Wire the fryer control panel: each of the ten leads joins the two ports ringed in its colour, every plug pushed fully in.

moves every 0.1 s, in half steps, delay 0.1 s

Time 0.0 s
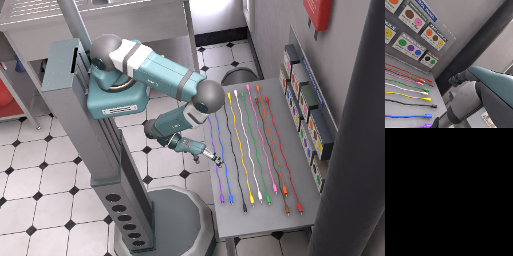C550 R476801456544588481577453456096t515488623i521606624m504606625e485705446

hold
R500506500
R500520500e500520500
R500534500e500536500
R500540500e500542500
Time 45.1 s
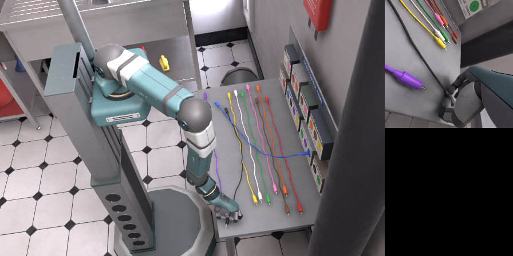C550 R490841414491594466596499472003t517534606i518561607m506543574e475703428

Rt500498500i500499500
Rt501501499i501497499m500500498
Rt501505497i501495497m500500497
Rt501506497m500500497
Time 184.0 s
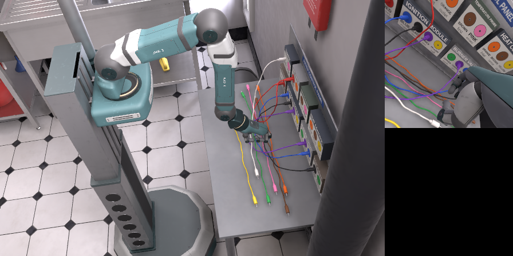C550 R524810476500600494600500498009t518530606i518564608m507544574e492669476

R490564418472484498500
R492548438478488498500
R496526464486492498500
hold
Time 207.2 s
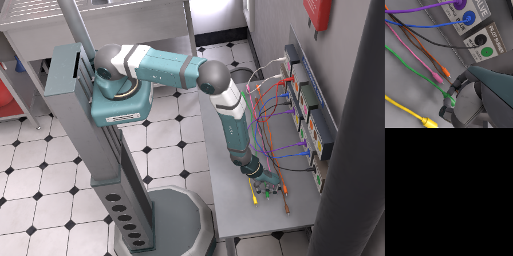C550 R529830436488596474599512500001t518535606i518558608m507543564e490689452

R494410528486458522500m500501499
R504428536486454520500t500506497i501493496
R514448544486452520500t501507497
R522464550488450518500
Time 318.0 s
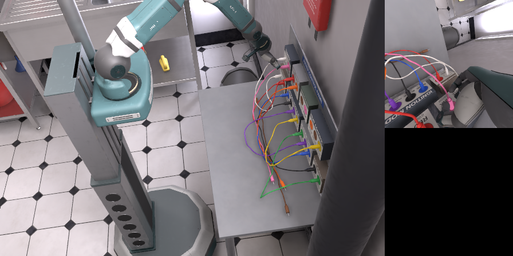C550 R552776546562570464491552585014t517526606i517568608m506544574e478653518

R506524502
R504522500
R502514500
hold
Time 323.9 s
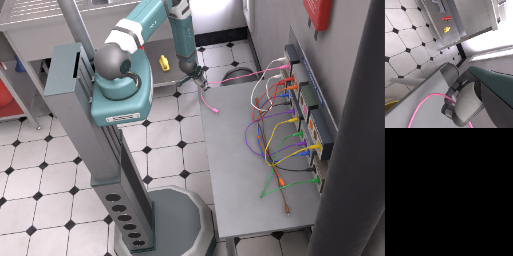C550 R475827578540589480489527596000t516541607i519551608m507545562e456683556

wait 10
Rt502505497i501495497
Rt501498500i500503499m500499503
Rt500488500i498515500m499500505
Rt500483499i498521500m499499510
Rt500484500i498517500
Rt500491501m500500506
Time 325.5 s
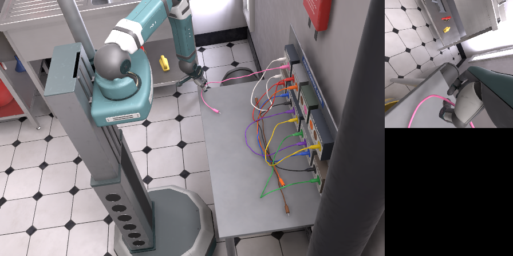C550 R475827578540589480489527596008t517531607i518564608m506544568e456683556

Rt500496500m500500503
hold
R500492498
R500468494
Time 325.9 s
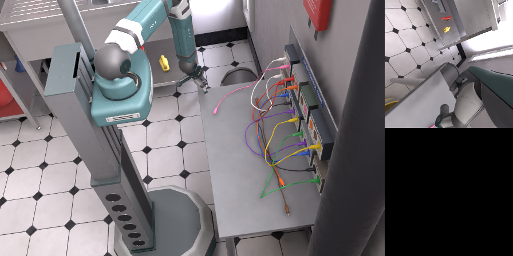C550 R475827578540589480489527596022t517522607i517572608m506544575e456682556

R502448490
R502444488500502500500
R502452490
R502474494
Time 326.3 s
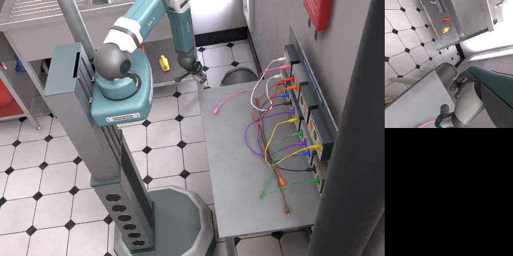C550 R475816576541589480490526596022t517521607i517572608m506544575e456671553

hold
hold
R502504494506514504500t500502500i500497500
R502506486512528510500t500505500i500495500
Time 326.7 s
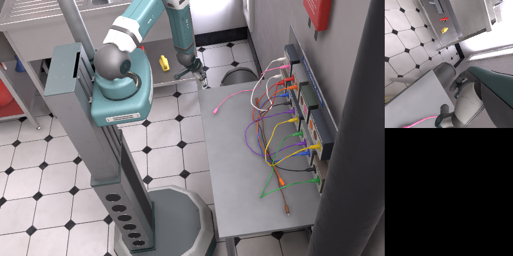C550 R475814575541589479490527596022t517521607i517572608m506544575e456670553

R502508480516538512500i501495500
R502512478520544514500
R502512478520546516500t500501500i500499500
R502512476520544516500t500499499i500498499m500500499
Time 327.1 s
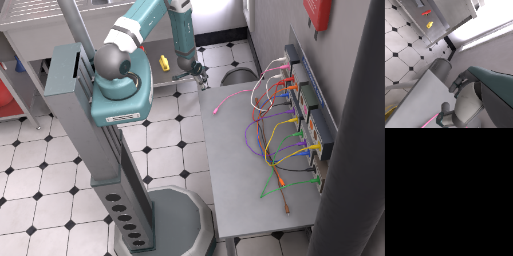C550 R475816572527594481515515598015t517526607i518567608m506544575e459673552

R502512476522544516500t501501500i500499500
R502514476522544516500t500500499i500498499
R504514474522544516500t500500501i500500501
R504514474524544516500t500501500i500501500m500500501
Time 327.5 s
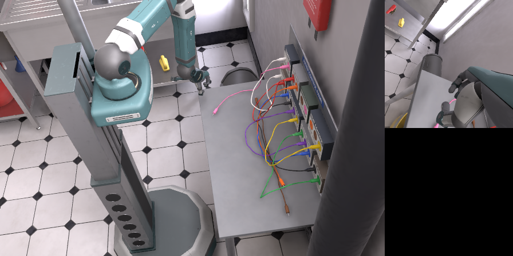C550 R474819567510599490546504589013t517527606i518566607m506544574e463677550

R502514472524544516500t500501500
R502514472524544516500
R502516470526542514500
R502518470526542514500
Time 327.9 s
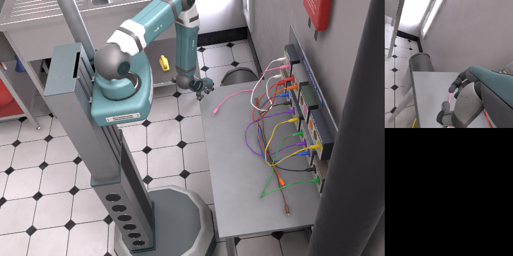C550 R474822562497600507573497568013t517527606i518567607m506543574e467684547

R502518468526542516500
R504518466526542516500
R502520464526542516500
R502522462526542514500
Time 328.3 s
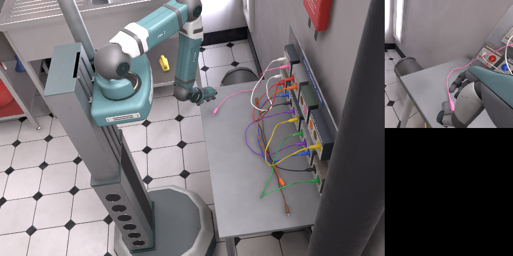C550 R474826556491595529591496541013t517528606i518567607m506543575e472693544

R502522462522534510500
R502518468516526508500
R502510482510514504500
hold
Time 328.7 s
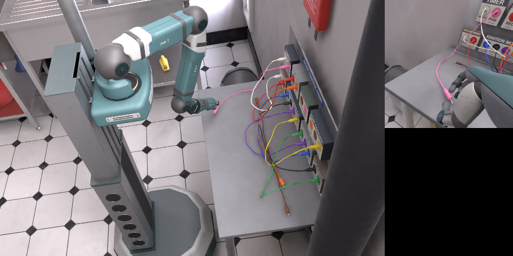C550 R474830550493588546599500515013t517528606i518567607m506543575e476704539

R502500498500500500500
hold
R504500502
R518506512500500500500
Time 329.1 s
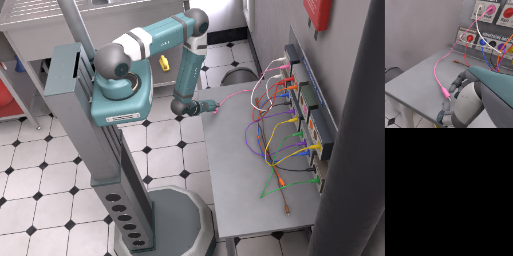C550 R475831549494588548599500513013t517527606i518567607m506543575e476705539

R534512520500502500500
R538518522
R534520518
R524522512
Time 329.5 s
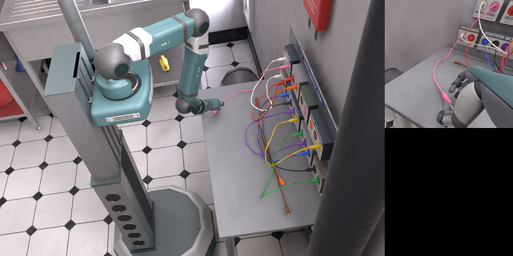C550 R481834553494588548599500512013t517527606i518567607m506543575e477705538

R514522506500500500500
R508522502
R504520500500500500500
R500520498
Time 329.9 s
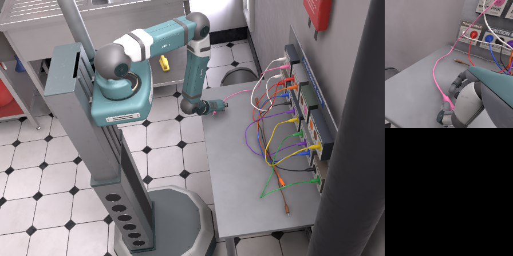C550 R484839555494588548599500512013t517527606i518567607m506543575e476709537

R500516498
R500510498
R500504500
Rt500504500i500495500
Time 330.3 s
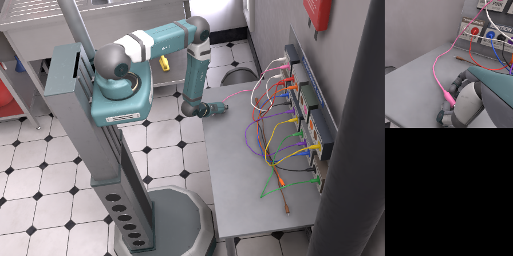C550 R484841554494588548599500512013t517528606i518567607m506543575e476711537

hold
Rt500504501
Ri501496501
Ri501495500
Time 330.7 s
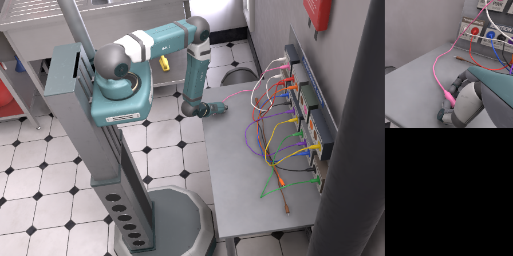C550 R484841554494588548599500512008t518531606i518563607m506543574e476711537

Rt500499500i500499500
Rt500501498i500499498m500500499
Rt500504498i500497498m500500497
Rt500506497i501494497
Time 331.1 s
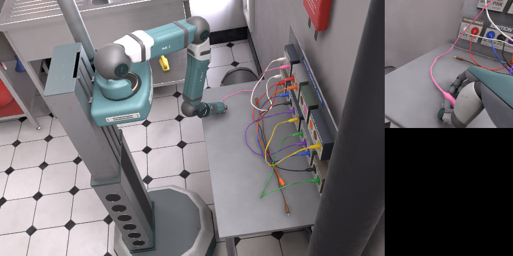C550 R484841554494588548599500512006t518531606i518561607m506543574e476711537

Rt500504498m500500497
Rt500504499i501496499m500500497
Rm500500497
Ri500496499m500500497
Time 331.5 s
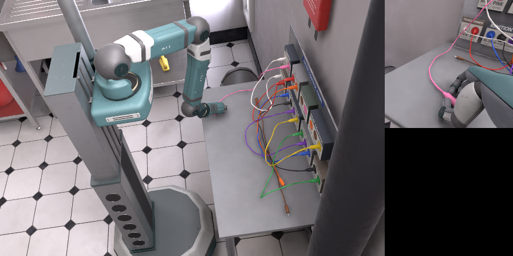C550 R484842554494588548599500512003t518534605i519559606m506544570e476712537

Rt500503500i500496499m500500497
Rt500502500i500497499m500500497
R502496494496496498500i500496499m500500497
R506486482488492494500t501504498i501495498m500500497
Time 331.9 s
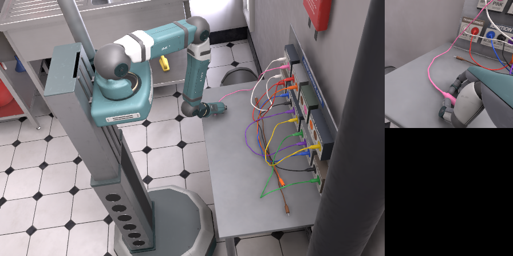C550 R484841554495588547599500512002t518534606i518559607m506544566e476711537

R510484472482486488500t500502499i500497499m500501498
R510488466476480486500t500503499
R510492466472476484500i500497499
R512496464470472482500m500500501
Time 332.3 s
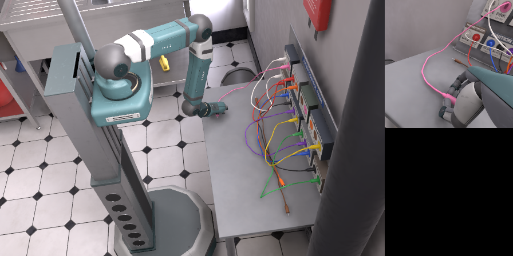C550 R486839549497594535597494522002t518534606i518558608m506545563e479707534

R512498462468472482500
R512498462468472484500
R512498462468470484500
R512498462468470484500
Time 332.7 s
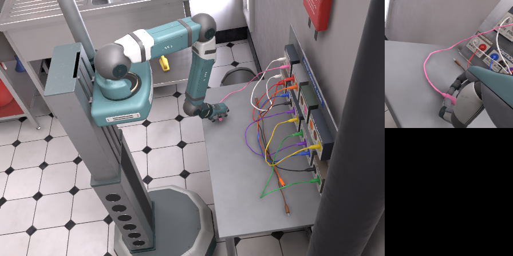C550 R489839540505599513589490544002t518534606i518558608m506544564e483705530

R512500464468470486500
R512500462468470486500
R510502466472472488500
R510504472476478490500
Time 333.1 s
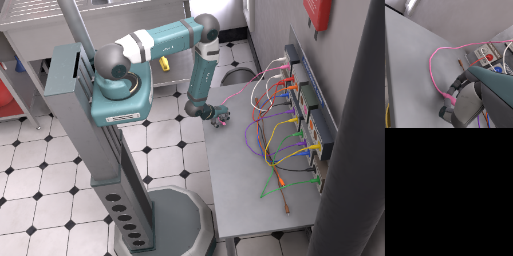C550 R492838531515598491575494566002t518534606i518558608m506544564e485703526

R508510480484484494500
R504514486490490496500
R502514490494494498500t500502499i500498499
Rt500500499i500500501
